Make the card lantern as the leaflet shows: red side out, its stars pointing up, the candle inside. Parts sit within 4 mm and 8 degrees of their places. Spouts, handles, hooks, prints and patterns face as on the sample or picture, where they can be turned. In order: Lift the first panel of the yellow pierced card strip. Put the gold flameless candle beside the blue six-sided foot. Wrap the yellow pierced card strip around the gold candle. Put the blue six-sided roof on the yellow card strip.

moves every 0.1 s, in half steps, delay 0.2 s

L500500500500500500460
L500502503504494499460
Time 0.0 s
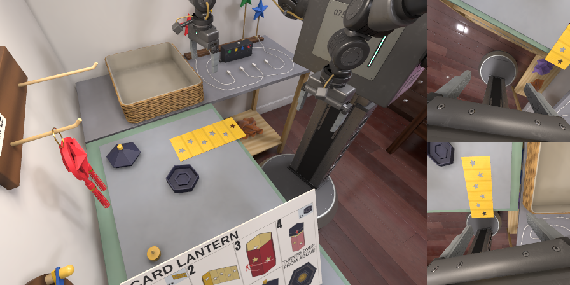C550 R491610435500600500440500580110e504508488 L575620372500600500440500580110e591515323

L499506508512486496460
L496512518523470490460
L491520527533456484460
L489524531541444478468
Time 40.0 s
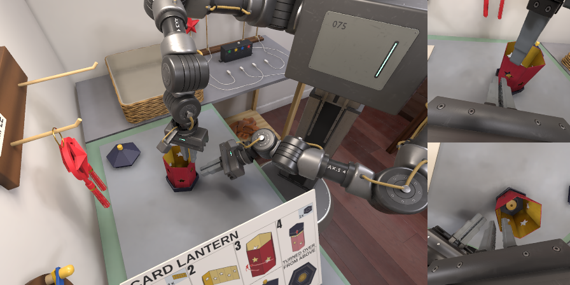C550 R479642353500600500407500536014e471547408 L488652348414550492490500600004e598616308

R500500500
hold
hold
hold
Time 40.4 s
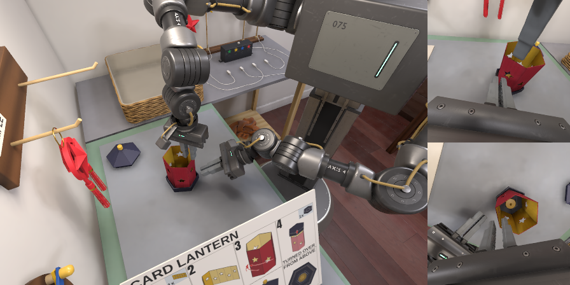C550 R479639353500600500407500536014e471545409 L488652348414550492490500600004e598616308

hold
R498500501498500501500 L511496501
R496498505 L526492505
R487492513494500502500 L549488508
R476486521491500505500 L566486510
R468484530486502505500e481490560 L578488513
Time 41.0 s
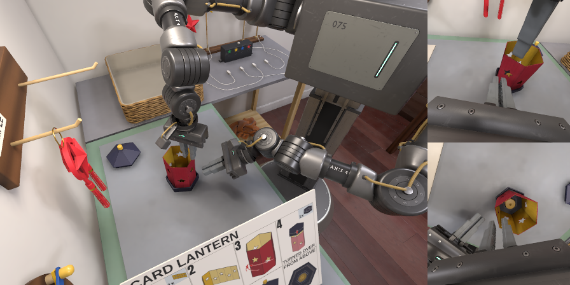C550 R479639354499600500407500536014e470545410 L490652348414550492490500600004e600617307

R462484532485502507532 L581492516e542506470
R456486534485502507500 L582494518e542504473
R454490533486500505500 L576496517e537504476
R454494533488500504500 L560500512e529502482
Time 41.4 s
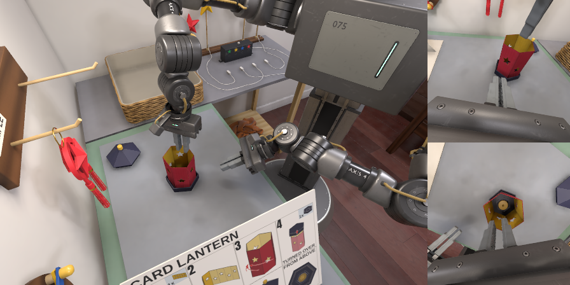C550 R473636359496600491407499537014e467544421 L505649351414550492490500600004e608619301

R452496532488500504500 L542500508e519500488
R450498531489502506500 L521500504e508498494
R450502531489502506500
R451502528491500505500 L500500500
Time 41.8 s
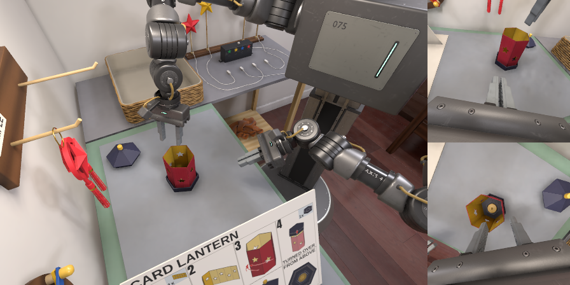C550 R464634365493598483407499537046e463545435 L517649353414550492490500600004e615619298

R448504527491500505500
R450506526491500505500
R450508526491502505500
R448510525491502502500e496532544
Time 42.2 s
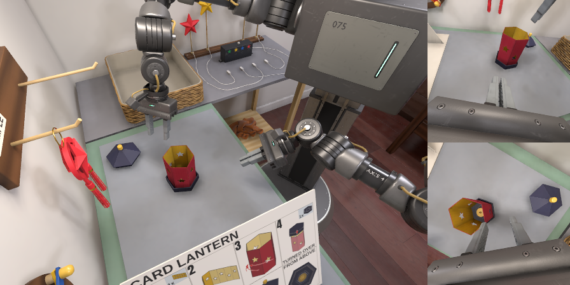C550 R454634371489596476407499538046e462548447 L519649353414550491490500600004e615619297

R448510525492500503500
R448512525492500503500
R449514522491500505500
R449516519491500505500
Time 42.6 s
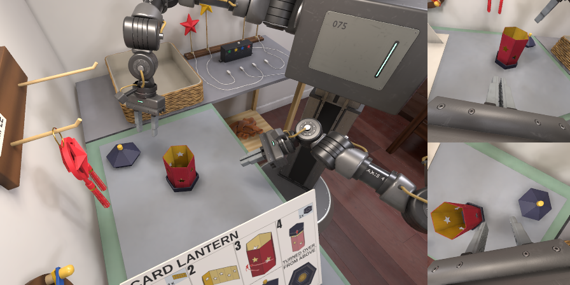C550 R442637377487594469408500538046e461554456 L519648353414550492490500600004e615619297

R449516519492500503500
R448516518492502503500
R449520516492502503500
R450522513492500503500
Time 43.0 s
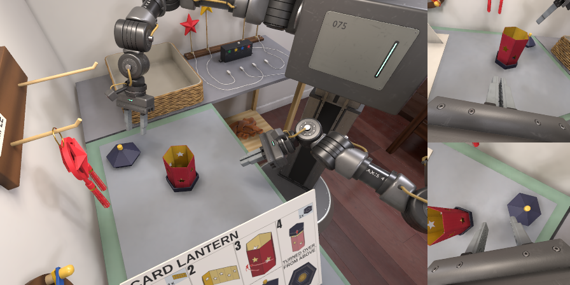C550 R431640381485592464408500538046e461558462 L519649353414550492490500600004e615619297

R451524512494500502500
R452526509495500504500
R452530507497500502500e497510482
R457532500497500502500
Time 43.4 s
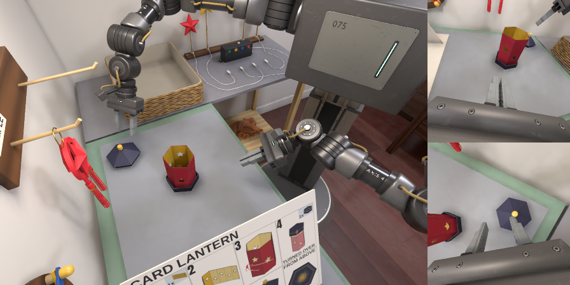C550 R421644384483590459408500539046e461562464 L519649353414550492490500600004e615619297

R462530497
R474526495
R484518495498500501500
R493510498
